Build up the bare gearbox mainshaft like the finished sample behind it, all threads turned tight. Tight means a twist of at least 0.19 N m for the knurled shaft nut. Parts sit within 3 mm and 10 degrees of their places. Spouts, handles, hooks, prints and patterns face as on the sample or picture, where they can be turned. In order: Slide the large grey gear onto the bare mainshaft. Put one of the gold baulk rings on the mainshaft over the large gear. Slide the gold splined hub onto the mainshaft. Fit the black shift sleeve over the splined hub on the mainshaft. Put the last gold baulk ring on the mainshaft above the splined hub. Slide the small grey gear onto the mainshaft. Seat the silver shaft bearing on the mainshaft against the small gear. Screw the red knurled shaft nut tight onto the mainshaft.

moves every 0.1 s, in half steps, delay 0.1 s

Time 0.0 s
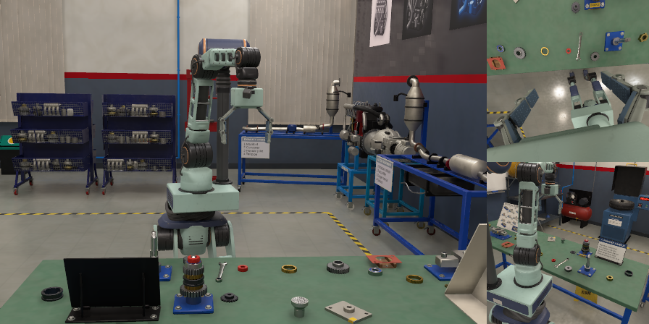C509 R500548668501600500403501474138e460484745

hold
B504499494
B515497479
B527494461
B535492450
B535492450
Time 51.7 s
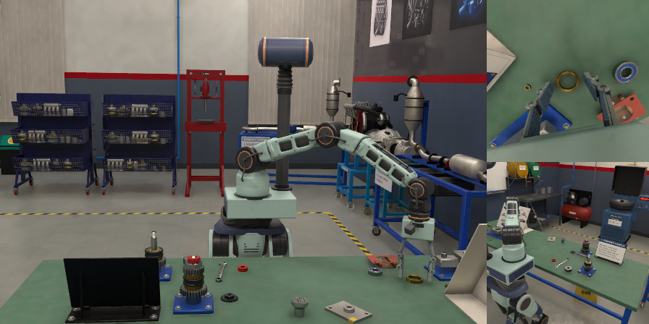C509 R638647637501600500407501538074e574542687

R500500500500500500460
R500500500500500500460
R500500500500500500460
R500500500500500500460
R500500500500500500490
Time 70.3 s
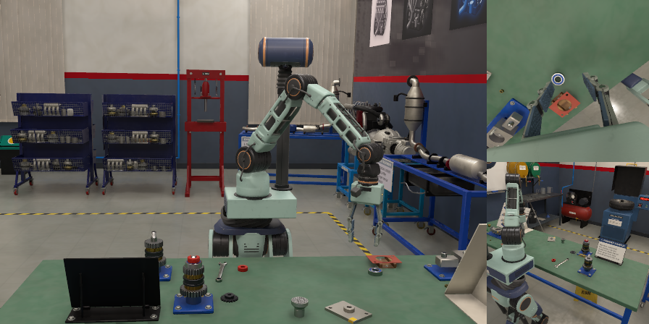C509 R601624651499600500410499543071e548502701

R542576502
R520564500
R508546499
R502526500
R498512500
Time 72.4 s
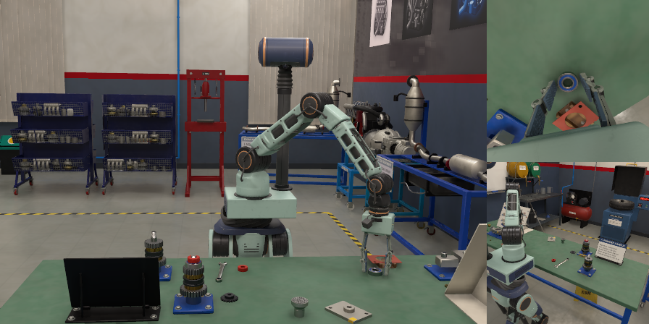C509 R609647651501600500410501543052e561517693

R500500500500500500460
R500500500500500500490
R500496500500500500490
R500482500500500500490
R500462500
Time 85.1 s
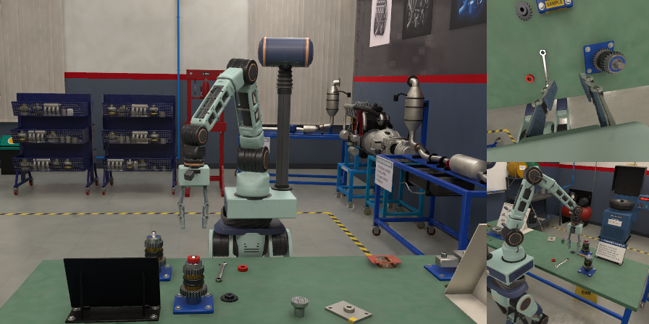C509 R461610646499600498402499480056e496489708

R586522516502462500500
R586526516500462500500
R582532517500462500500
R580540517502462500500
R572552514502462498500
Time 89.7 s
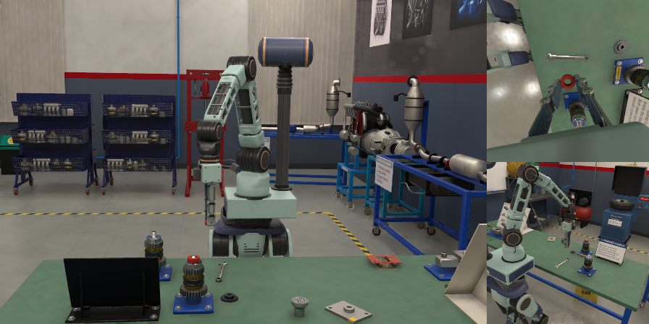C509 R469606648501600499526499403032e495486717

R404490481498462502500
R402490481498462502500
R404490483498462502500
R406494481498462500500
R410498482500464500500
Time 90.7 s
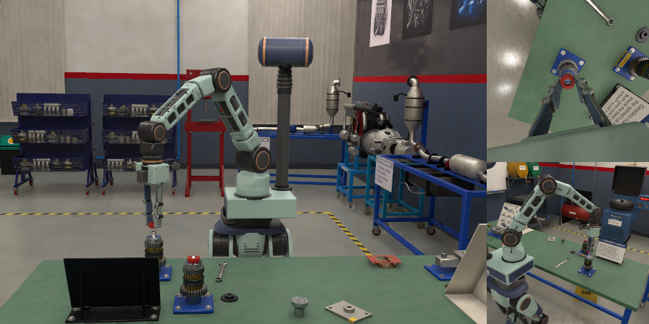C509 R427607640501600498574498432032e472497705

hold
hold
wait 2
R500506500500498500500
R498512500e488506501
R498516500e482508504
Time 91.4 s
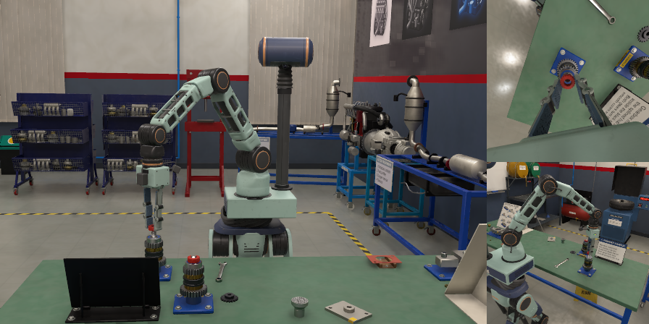C509 R427609640500600498574499433032e470498705

R500516500e484508501
R500514500e488506501
R500514500500508500500e486506501
R500508500500548500500e494504499
R498502500500588498500e509500489
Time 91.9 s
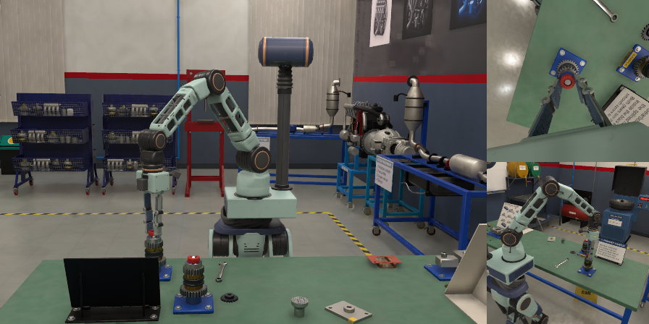C509 R427613640500600499569499428032e466500706

R498502500502608498500
R498502500502612498500
R498502500500612500500
R498502500500614500500
R498502500502612500500
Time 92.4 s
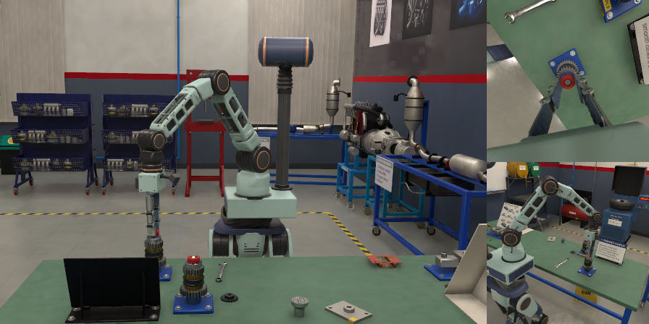C509 R427613640501600498476499403032e471499702

R498502500502610500500
R498502500502612500500
R498502500502612500500
R498502500502610498500
R498502500502612498500
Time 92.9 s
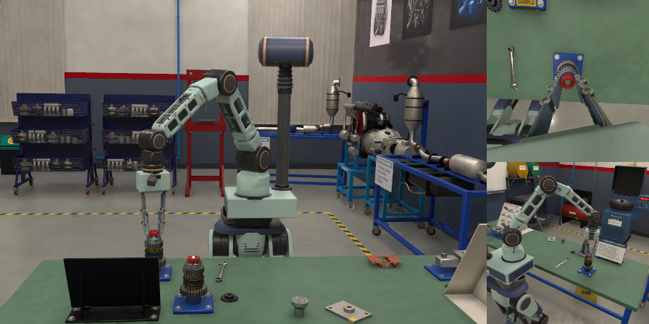C509 R427613640500600498404500471032e477499698

R496502498502614498500
R496502498502614500500
R496502500502612500500
R496502500500612500500
R496502500500610500500
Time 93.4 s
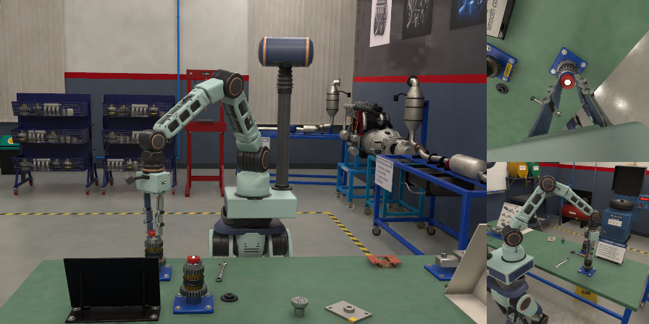C509 R427613640501600499428501569032e482500693

R494502501500612500500
R494500501500612500500
R494500501502614500500
R494500503502612500500
R494500503502612500500
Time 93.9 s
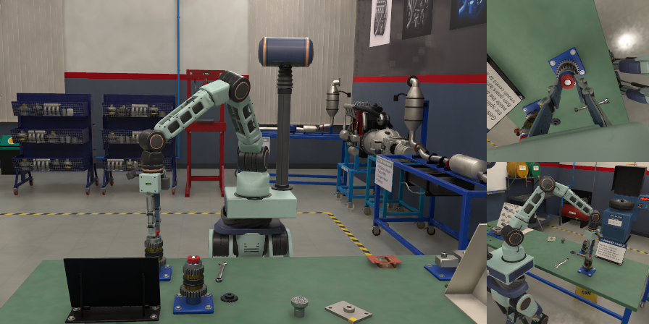C509 R427613640501600499524501597032e488502687

R494500503502612502500
R494500503502614502500
R496500504502612500500
R496500504504612500500
R496500504504612500500
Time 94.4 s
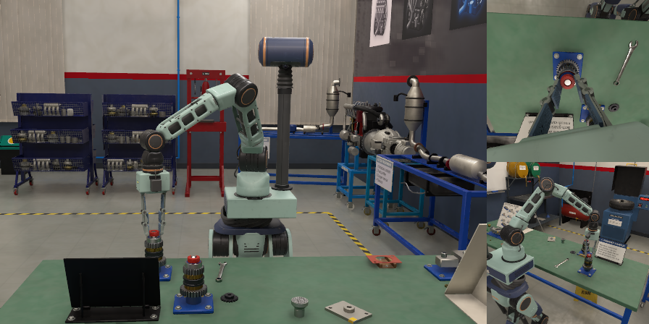C509 R427613639501600497596500528032e494505682

R496500504504612500500
R496500504502612500500e527532463
R496500504502606498500
R496500504502566500500
hold
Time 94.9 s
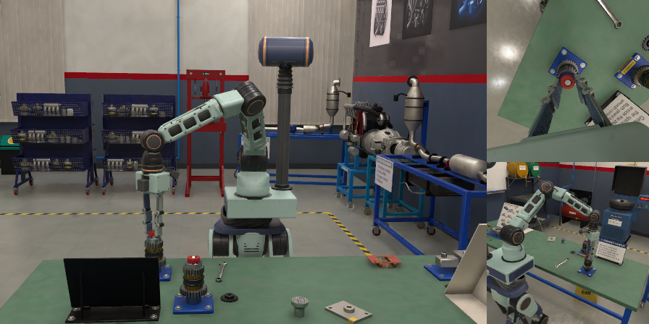C509 R427613639501600498577499436032e501511674

R498498504500504500500
hold
R498500504502500500510
hold
R498500502
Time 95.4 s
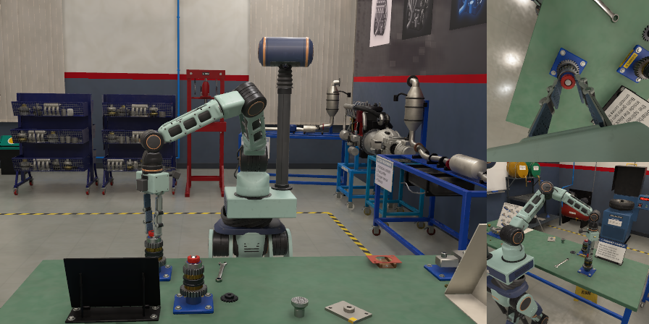C509 R427613640500600499573499432039e502512673

hold
R500500500500490500500
R500500500500452500500
R500500500498412500500
R502500500498392500500
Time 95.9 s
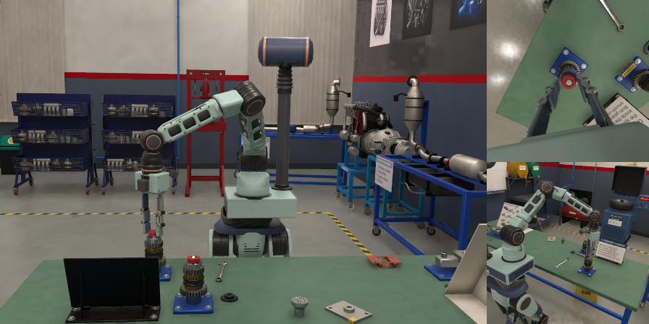C509 R427614640500600499588499452042e501512674

R502498500500390500500e480482522
R500500500500388500500
R500500500498388500500
R500500500498388500500
R500498500500388500500
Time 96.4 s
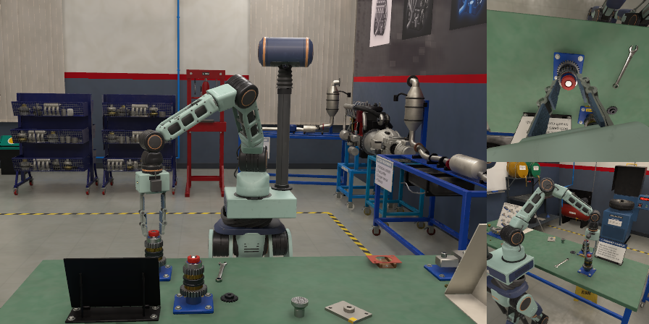C509 R427613640501600498586500552042e495506681

R502500500500390500500
R500500500498390500500
R500500500498390500500
R500500500500390500500
R500500500500388500500
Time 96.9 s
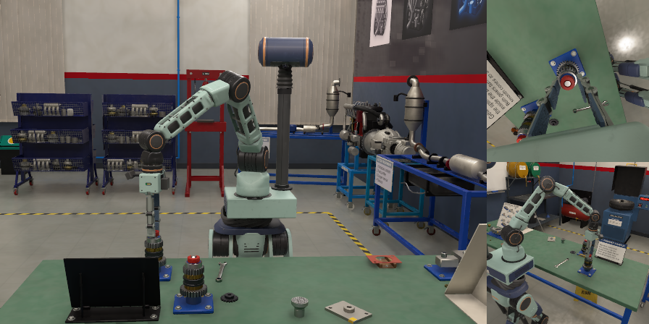C509 R427613640501600499499501600042e488502687

R500500500500388500500
R500500502498388500500
R500500500498390500500
R498500500500390500500
R500500498500388500500
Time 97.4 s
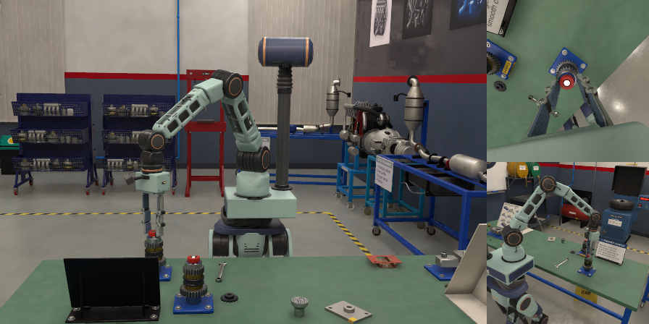C509 R427613640501600499413501549042e482500693

R500500500498388500500
R500500500498388500500
R500500500500390500500
R500500498500388500500
R500500500498390500500e485498513
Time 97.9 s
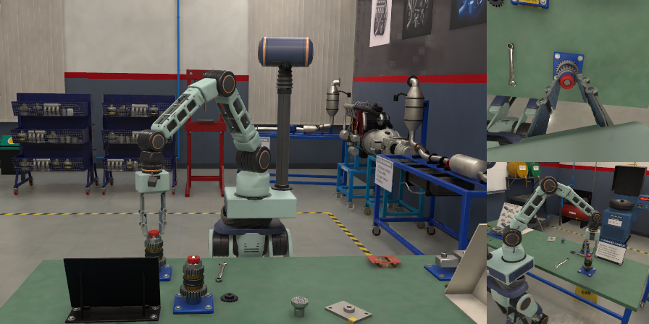C509 R427613640501600499414500448042e476499698

R500500500498390500500
R500500500498388502500
R500500500498388502500
R500500500500390500500
R500500498500390500500
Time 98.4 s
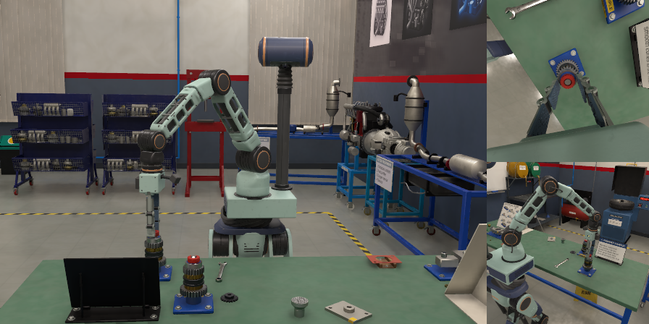C509 R427613640500600499502499400043e471499702

R500500498500388500500
R500500500498396500500
R500500500498436500500
hold
hold
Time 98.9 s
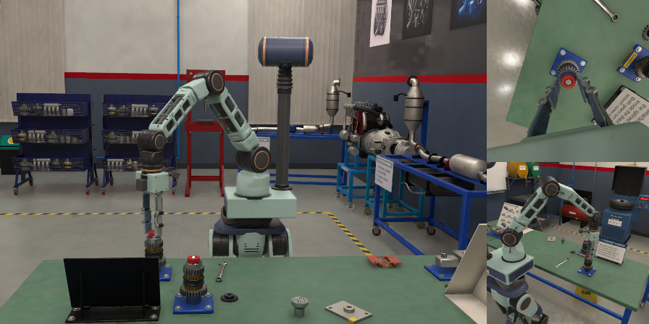C509 R426613640501600499574499433043e466500706

R500500500500500500500
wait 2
R500500500500500500460
R500500500500500500460
R500500500500500500460
R500500500500500500463
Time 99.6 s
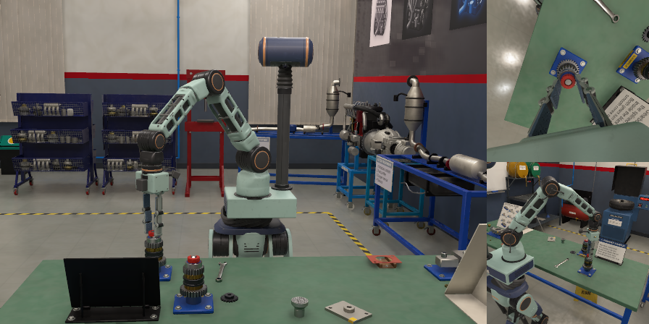C509 R427613640501600499574498433034e466500706

hold
hold
R498500500500508500500
R498500500500548500500
R498500502502590500500
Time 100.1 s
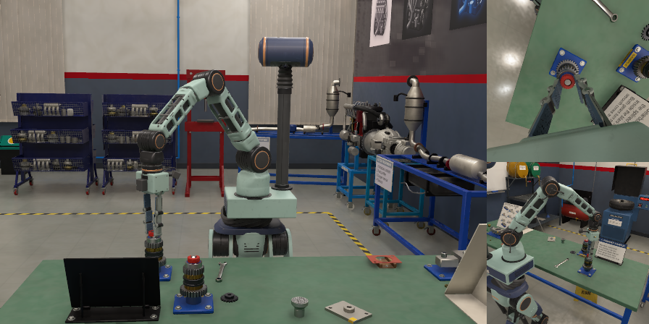C509 R427613640501600499569498428032e466500706

R498500500502608500500
R500500500502610500500
R500500500502612500500
R500500500502612500500
R500500500502610500500
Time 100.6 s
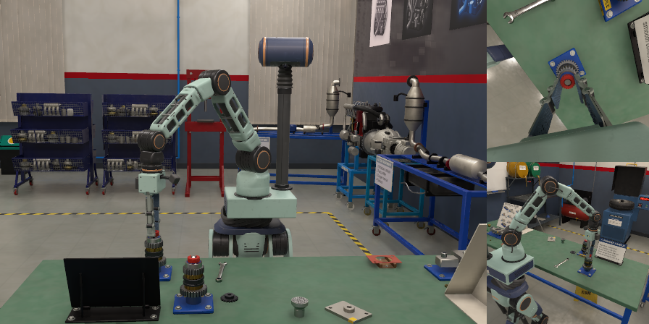C509 R427613640501600498476499403032e471499702

R500500500502610500500
R500500498502612498500
R500500498502612498500
R500500498502610498500
R500500498502612500500
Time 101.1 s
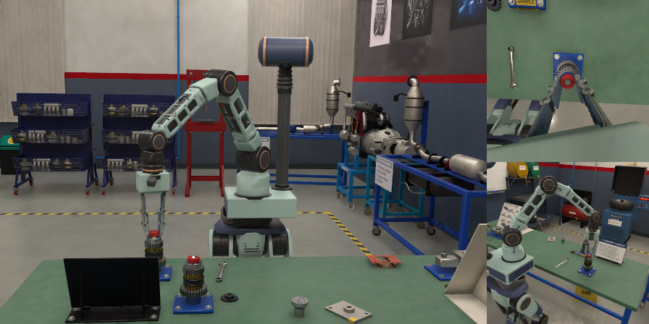C509 R427614640501600498404500472032e477499697

R498500498502612498500
R498500498502612498500
R498500498500612500500
R498500498500610500500
R496500498500612500500
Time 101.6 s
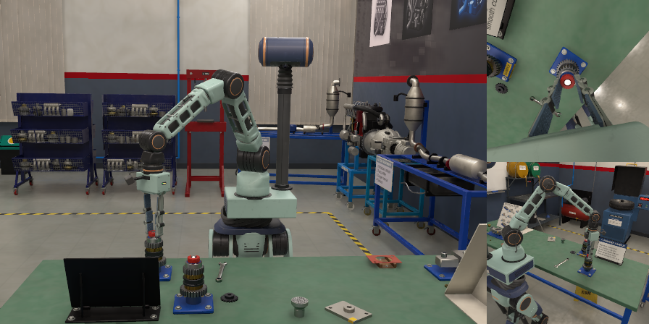C509 R427614640501600499428501569032e483500692

R496500498500612500500
R496500498500612500500
R496500498500612500500
R496500500502612500500
R496500500502612500500
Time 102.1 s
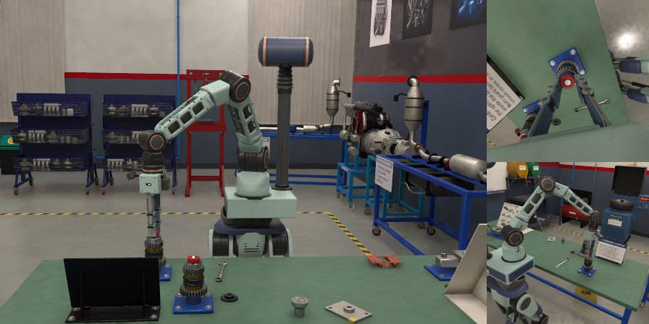C509 R427614640501600498523501597032e488502687

R496500500502612500500
R496500500502612502500
R498500502504612500500
R498500502504614500500
R498500502502610500500
